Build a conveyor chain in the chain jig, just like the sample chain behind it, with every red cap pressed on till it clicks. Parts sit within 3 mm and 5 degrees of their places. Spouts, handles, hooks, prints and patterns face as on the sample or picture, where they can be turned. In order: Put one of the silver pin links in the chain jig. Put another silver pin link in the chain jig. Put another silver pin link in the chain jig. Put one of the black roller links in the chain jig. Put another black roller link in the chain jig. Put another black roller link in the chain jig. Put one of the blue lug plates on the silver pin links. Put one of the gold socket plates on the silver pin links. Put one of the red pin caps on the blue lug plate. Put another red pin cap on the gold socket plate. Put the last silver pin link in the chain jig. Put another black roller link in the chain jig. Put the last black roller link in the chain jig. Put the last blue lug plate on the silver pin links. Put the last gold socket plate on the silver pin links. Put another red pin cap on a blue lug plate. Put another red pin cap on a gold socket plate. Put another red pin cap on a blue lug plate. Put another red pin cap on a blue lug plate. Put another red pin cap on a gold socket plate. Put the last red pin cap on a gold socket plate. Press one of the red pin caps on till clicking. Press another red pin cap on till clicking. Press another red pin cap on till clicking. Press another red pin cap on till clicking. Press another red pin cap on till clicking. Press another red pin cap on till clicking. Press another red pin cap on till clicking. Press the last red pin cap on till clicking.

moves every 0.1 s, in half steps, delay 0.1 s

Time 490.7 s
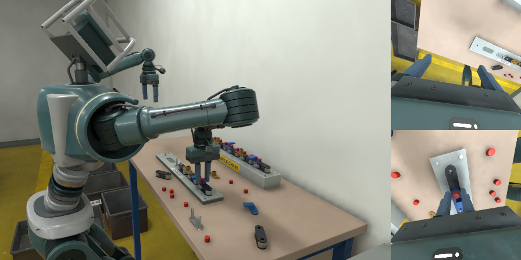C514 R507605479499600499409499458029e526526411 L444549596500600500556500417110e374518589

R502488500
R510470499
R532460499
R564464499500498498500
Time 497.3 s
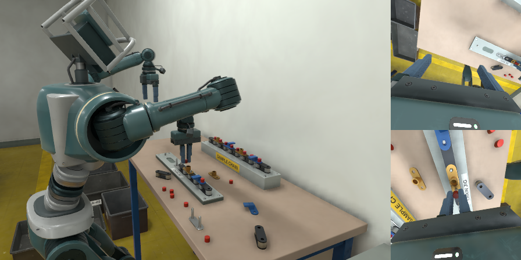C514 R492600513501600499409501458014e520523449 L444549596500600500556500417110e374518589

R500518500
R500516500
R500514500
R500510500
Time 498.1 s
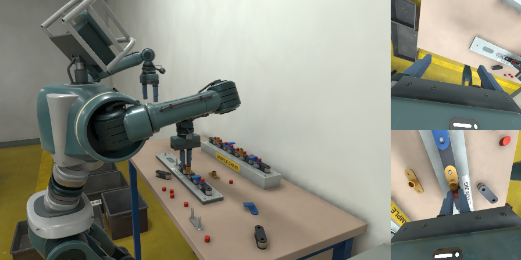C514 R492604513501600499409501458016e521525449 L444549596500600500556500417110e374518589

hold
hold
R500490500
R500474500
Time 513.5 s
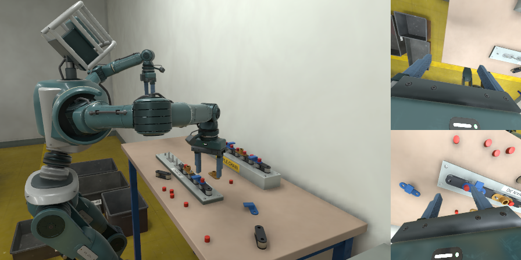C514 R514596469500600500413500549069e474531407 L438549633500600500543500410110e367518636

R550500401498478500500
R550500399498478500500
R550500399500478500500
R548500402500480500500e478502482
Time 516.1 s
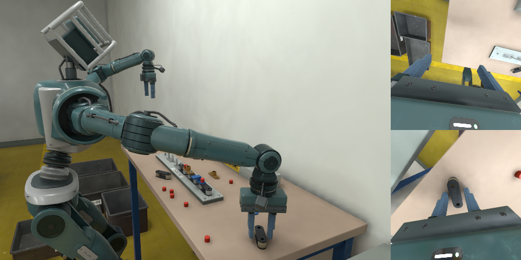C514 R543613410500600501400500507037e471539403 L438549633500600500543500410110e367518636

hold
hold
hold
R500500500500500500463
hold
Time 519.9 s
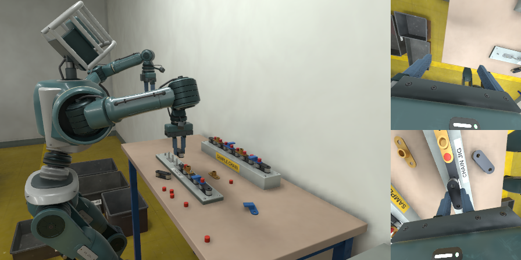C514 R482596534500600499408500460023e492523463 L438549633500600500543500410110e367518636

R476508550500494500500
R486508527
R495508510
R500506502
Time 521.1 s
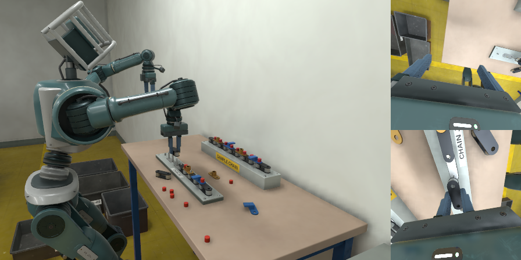C514 R479599542500600499409500458023e491525471 L438549633500600500543500410110e367518636

R498512496
R498516496
R500516498
R500516500
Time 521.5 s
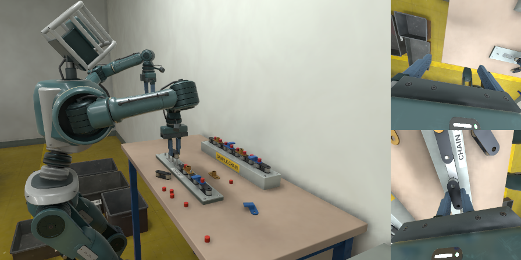C514 R478601541500600499409500459023e492526471 L438549633500600500543500410110e367518636

R500518500
R500524500
R500530500
R498530500
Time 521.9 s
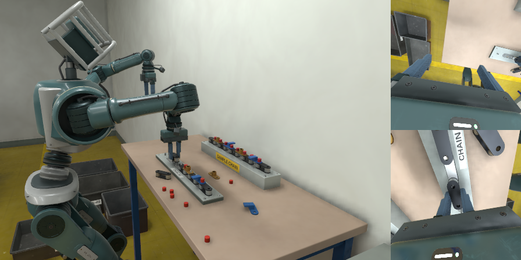C514 R478607541500600499409500459023e492529472 L438549633500600500543500410110e367518636

R500524500502500500500
R500514500
hold
hold
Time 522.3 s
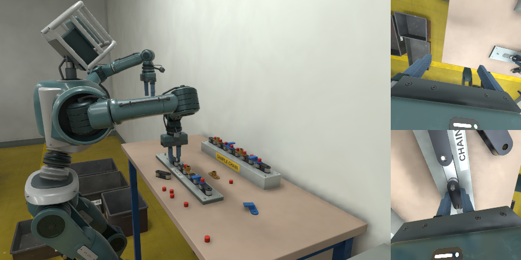C514 R478610541501600500409500459023e492531472 L438549633500600500543500410110e367518636

R500502500500500502515
hold
hold
hold
R498496500
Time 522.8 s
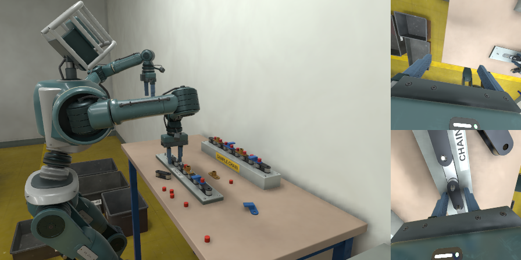C514 R478610541500600500409500459038e492531472 L438549633500600500543500410110e367518636

R500476500
R498456494500498498500
R489448467500482498500
R479454436500462500500e501468438
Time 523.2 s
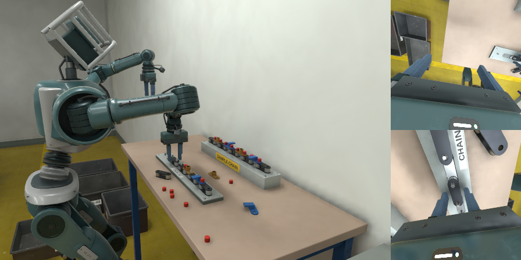C514 R478604540500600500410500457038e492527468 L438549633500600500543500410110e367518636

R473472414498450500500e501478422
R470492404498448500500e499490416
R470508410498450500500e497500422
R474518424500456500500e495506436
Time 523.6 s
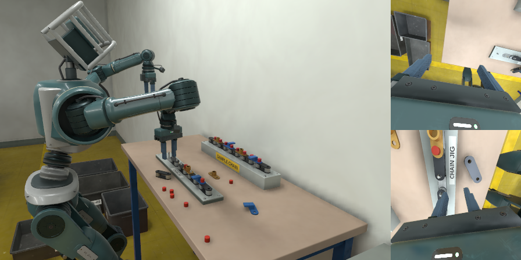C514 R472599522500600500430500429038e492524452 L438549633500600500543500410110e367518636

R482524449498466500500
R490526473498478500500
R497522490498488502500
R500516498
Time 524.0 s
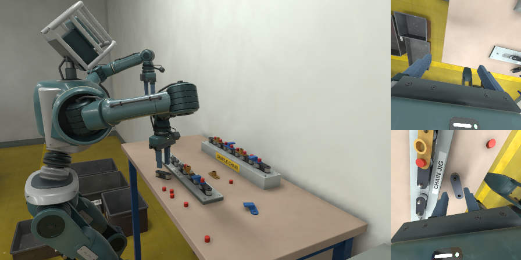C514 R468604513500600499447500415038e492527446 L438549633500600500543500410110e367518636

R500508502500500500500
hold
hold
hold
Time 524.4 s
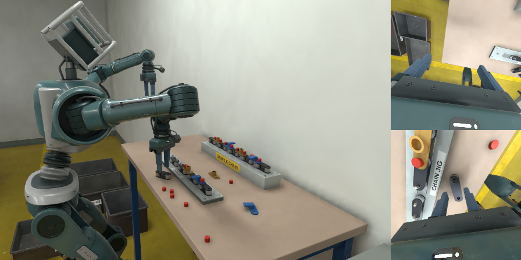C514 R468606513500600499448499415038e492527447 L438549633500600500543500410110e367518636

hold
R500510498
R500524496
R500532496
R500530498
R500522500
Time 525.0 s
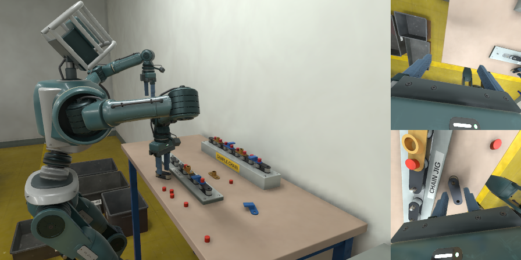C514 R468611512500600499448499415038e492530447 L438549633500600500543500410110e367518636

R500516500
hold
hold
hold
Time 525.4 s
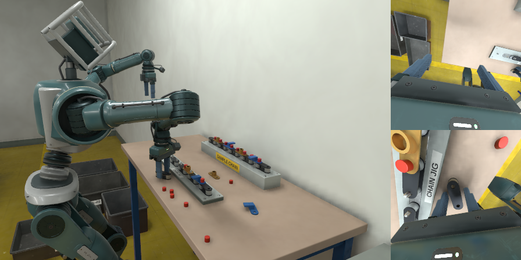C514 R468613512500600499448499415038e493532447 L438549633500600500543500410110e367518636

R500500500500500500462
hold
hold
hold
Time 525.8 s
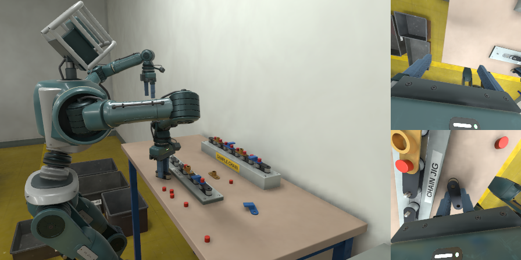C514 R468613512500600499448499415023e493532447 L438549633500600500543500410110e367518636

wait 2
R500488502
R500466502
R499442516500506500500
R499426538500516500500e496454524
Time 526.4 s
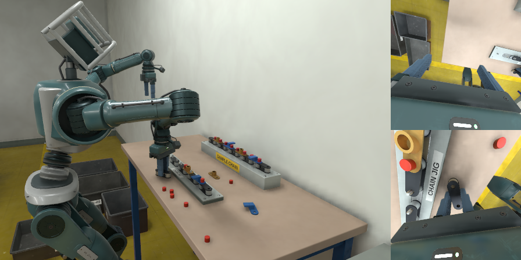C514 R468609513500600499448499415023e492529447 L438549633500600500543500410110e367518636

R499430564500524500500
R499448584500530500500
R498472598500532500500
R499488604500532500500
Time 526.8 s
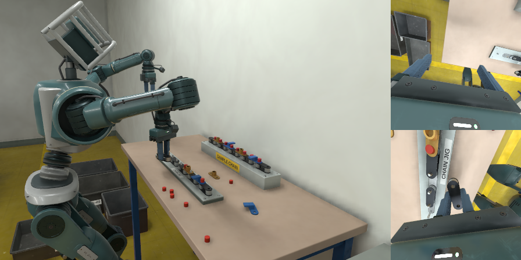C514 R468596527500600499433499426023e492522462 L438549633500600500543500410110e367518636

R497496605500532500500
R499500604502532500500
R498502600502530500500
R500506590500528500500
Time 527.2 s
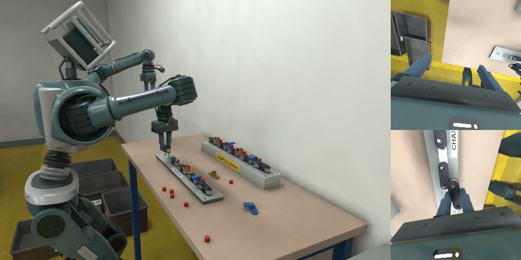C514 R468595546500600499419499441023e489523478 L438549633500600500543500410110e367518636

R498508574500522498500
R500510552502516498500
R503510530502510498500
R503510512
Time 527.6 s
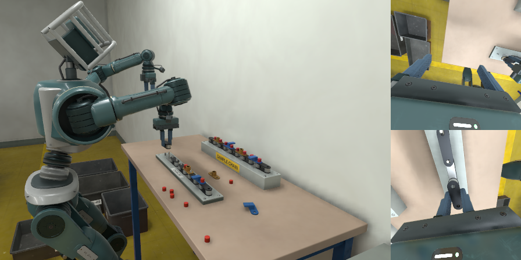C514 R468597563501600499410500456023e484526493 L438549633500600500543500410110e367518636

R500508502
hold
hold
hold
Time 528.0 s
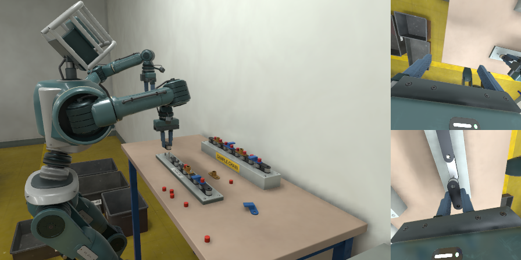C514 R468598564501600499410500457023e484527494 L438549633500600500543500410110e367518636

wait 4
R500506500e498496502
R500512498
R498516498500500502500
R498516500
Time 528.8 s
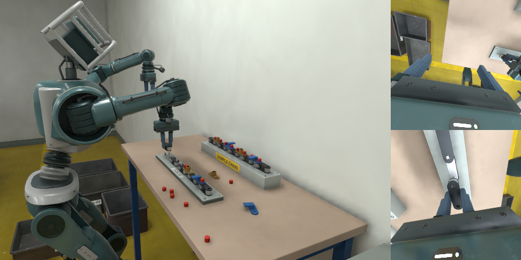C514 R468600564500600499410500457023e484527494 L438549633500600500543500410110e367518636

R500518500
R500518500
R500518500
R500518500
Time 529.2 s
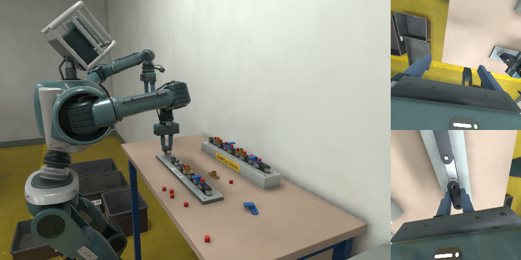C514 R468604564500600499410499457023e484529494 L438549633500600500543500410110e367518636

R500518500
R500518500
R500518500
R500518500
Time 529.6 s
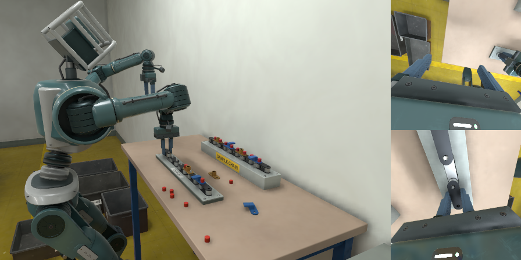C514 R468608564500600499410499457023e484532495 L438549633500600500543500410110e367518636

R500512500
hold
hold
R500502500500500500513
hold
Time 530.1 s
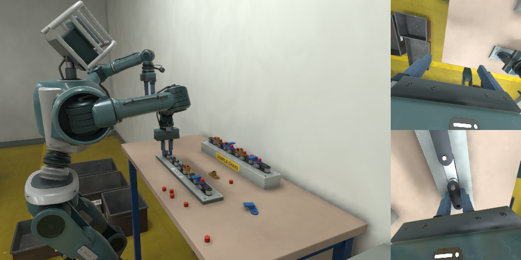C514 R468610564500600499410500457023e484532495 L438549633500600500543500410110e367518636

hold
hold
R500488498
R504464496
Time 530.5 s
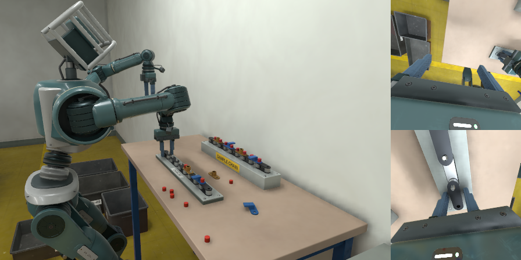C514 R468610563500600499410500457036e484532495 L438549633500600500543500410110e367518636

R516448477500494500500
R534444449500484500500
R550454426500478500500
R559470415500474500500
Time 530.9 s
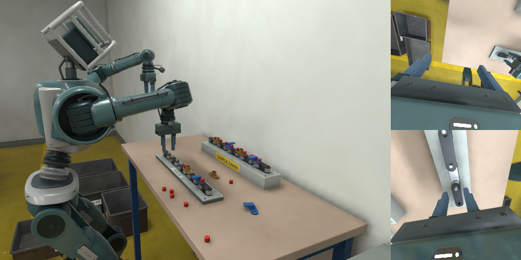C514 R473599556500600499413500451036e488526484 L438549633500600500543500410110e367518636

R561484411500474500500
R559492411500474500500e516492406
R561496409498474500500
R561498409498472500500
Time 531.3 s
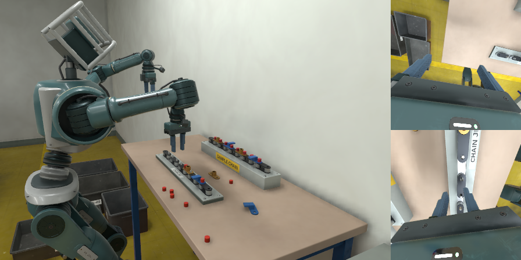C514 R483596540500600500422500437036e492525468 L438549633500600500543500410110e367518636

R561500411500472500500
R561500411500474498500
R561500409498474498500
R561500409498474500500
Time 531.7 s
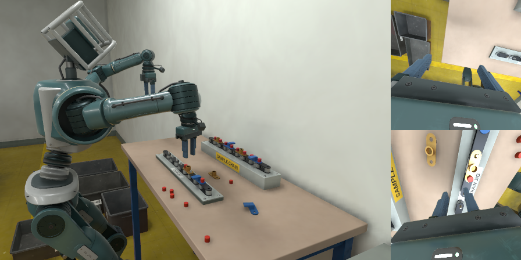C514 R498596518500600500438500421036e491526444 L438549633500600500543500410110e367518636

R561500409500474500500e479504421
R561502409500474500500
R561500411500472500500
R563500408498472500500
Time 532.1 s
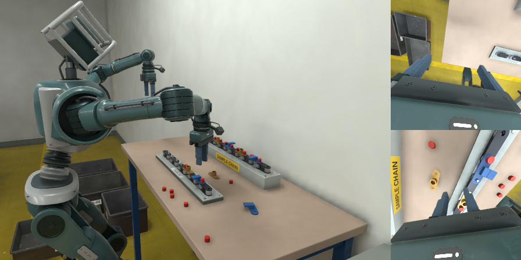C514 R508596502500600500452500412036e488528431 L438549633500600500543500410110e367518636

R561500409498474498500
R561500409498474498500
R561500409500474500500
R561500409500472500500e479506466
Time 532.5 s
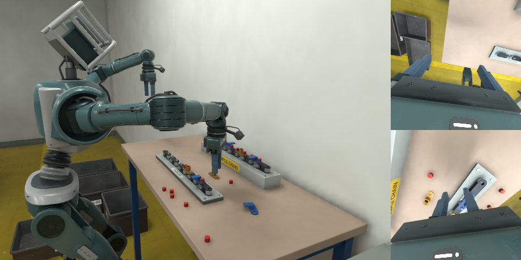C514 R523596480500600500472500404036e482532417 L438549633500600500543500410110e367518636

R559504409498472500500e484504475
R559508411498472500500e489504483
R557516415500474500500
R550524424500476498500
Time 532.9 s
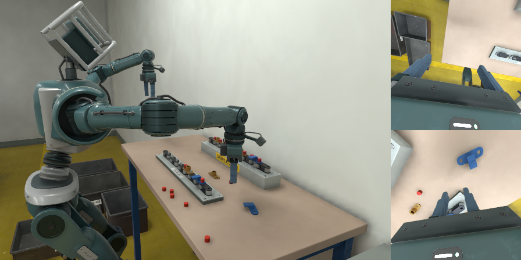C514 R535597461499600500492500400036e479533413 L438549633500600500543500410110e367518636

R537530443500480498500
R523532466500486498500
R511528487498492500500
R504518496
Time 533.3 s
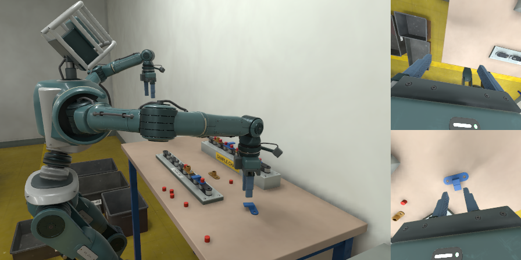C514 R542603450500600500504500400036e479536413 L438549633500600500543500410110e367518636

R498508500
R498502500
hold
hold
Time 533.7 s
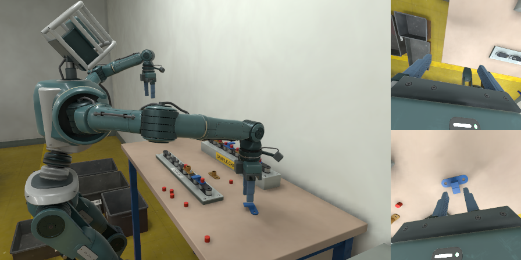C514 R542605450500600499505500400036e479536413 L438549633500600500543500410110e367518636

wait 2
R500514500502500500500
R502526500
R502534498
R500532500
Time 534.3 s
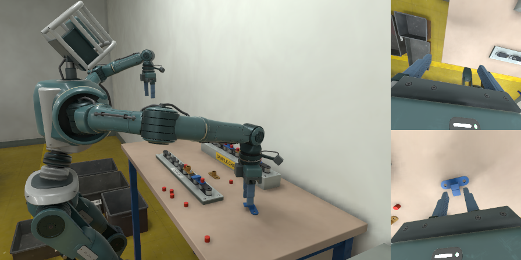C514 R542609450499600500505500400036e480537413 L438549633500600500543500410110e367518636

R500526500
R500516500
R500508500
hold
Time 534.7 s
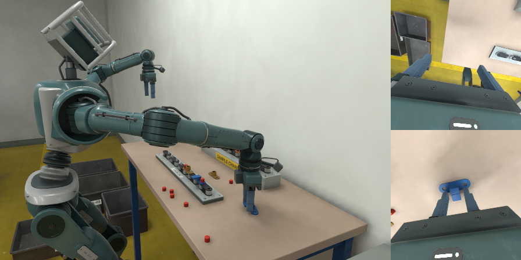C514 R542613450500600500505500400036e480539414 L438549633500600500543500410110e367518636

hold
hold
R500500500500500500464
hold
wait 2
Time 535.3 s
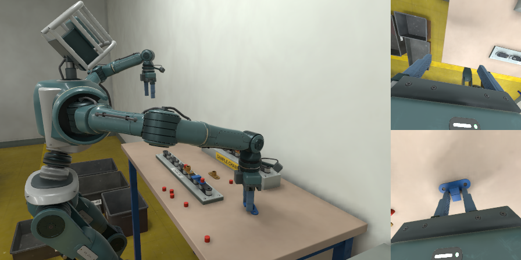C514 R542613450500600500505500400025e480539414 L438549633500600500543500410110e367518636

hold
hold
R500486500
R500462502
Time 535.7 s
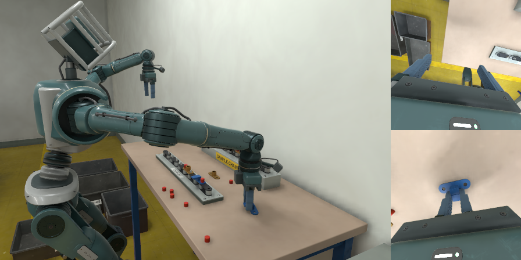C514 R542613450500600500505500400019e480538414 L438549633500600500543500410110e367518636

R495438508500512500500
R486424519500536500500
R475430536500556500500e496474496
R464452555500564500500e500474504
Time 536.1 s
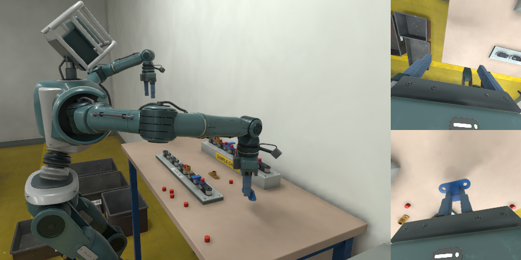C514 R539599454500600500482500402019e478534412 L438549633500600500543500410110e367518636

R456474568500568502500
R452490572500570502500
R450498574502570500500
R450502574502568500500
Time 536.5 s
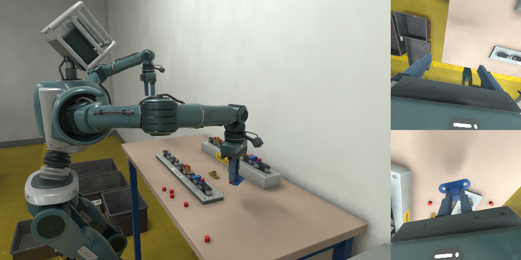C514 R530595469500600500438500422019e480531414 L438549633500600500543500410110e367518636

R450500574502568500500
R450500574500570502500
R448500575500570502500e519484537
R450500574500568500500e519484539
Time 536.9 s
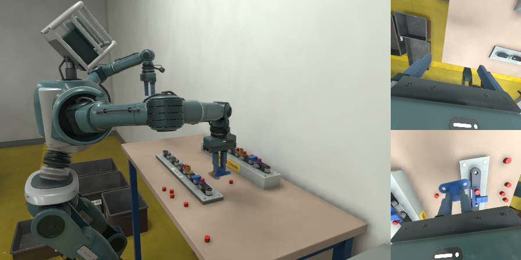C514 R520595483500600499411500455019e482530418 L438549633500600500543500410110e367518636

R450500574502570500500e520484544
R450500574502570500500
R450500574500570500500
R450498574500568500500
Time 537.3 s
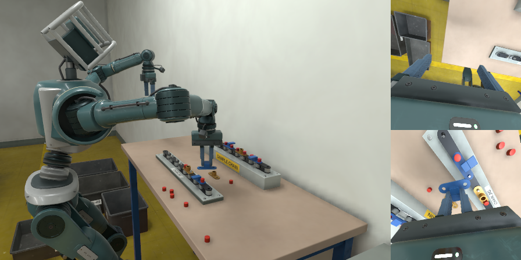C514 R509595500500600499400500510019e487526431 L438549633500600500543500410110e367518636

R450500574502570502500
R450500572502570502500
R448500573500570500500e512482569
R448500575500568500500e508478576
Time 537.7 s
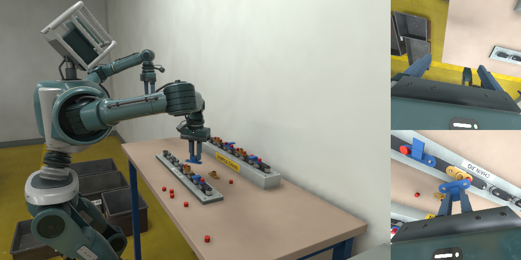C514 R498595516500600499418500557019e491524444 L438549633500600500543500410110e367518636

R452500570500566500500e506484572
R457504564500562502500
R466508551500550502500
R475510536500536500500
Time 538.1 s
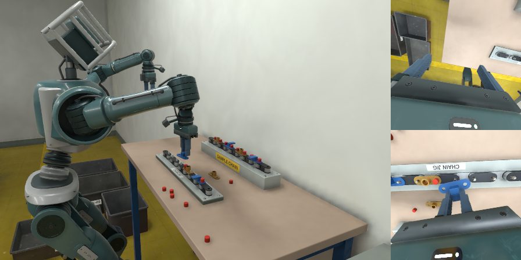C514 R489596529499600499449501586019e492521458 L438549633500600500543500410110e367518636

R486510521500522500500
R495510506500510500500
R500508500
hold
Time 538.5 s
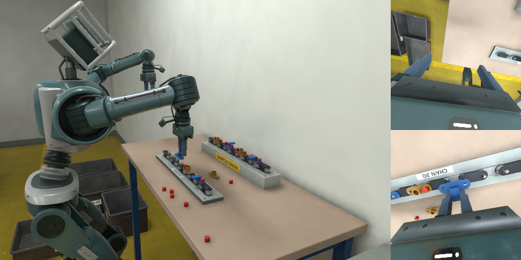C514 R487598532500600499458501591019e492522461 L438549633500600500543500410110e367518636

hold
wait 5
R500508498
R500514498
R500518498
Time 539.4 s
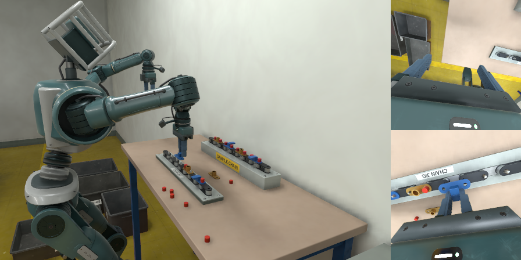C514 R487599531500600499458501591019e492523461 L438549633500600500543500410110e367518636

R500516500
R498514500
R500510500
R500512500
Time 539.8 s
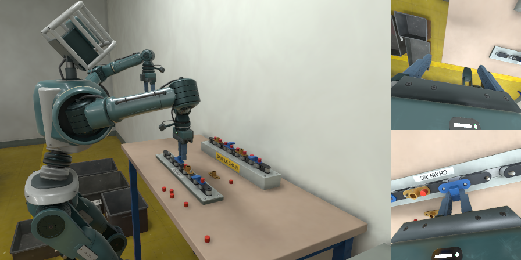C514 R487602531500600499458501591019e492524462 L438549633500600500543500410110e367518636

R500512500
R500508500
R500502500502500498500
hold
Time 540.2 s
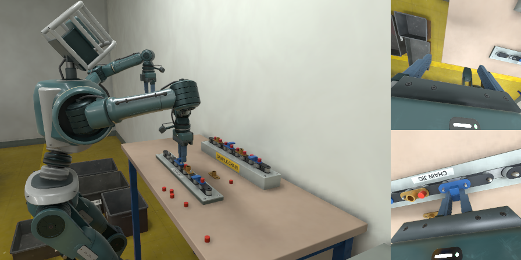C514 R487604531500600499458501591019e492525462 L438549633500600500543500410110e367518636

hold
R500502500500500502515
hold
hold
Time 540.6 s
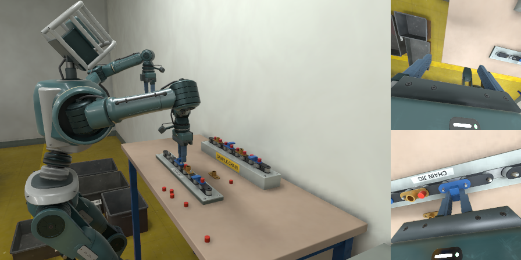C514 R487604531500600499457501591025e492525462 L438549633500600500543500410110e367518636

hold
R500496500
R504480498500492500500
R510464495500482500500
